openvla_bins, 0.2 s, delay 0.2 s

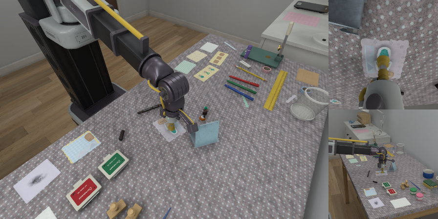R 26 67 584, 0 66 75, -63 59 -51, 0. Camera 490, 0 -65 -76

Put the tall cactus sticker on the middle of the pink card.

128 128 128 128 128 128 255
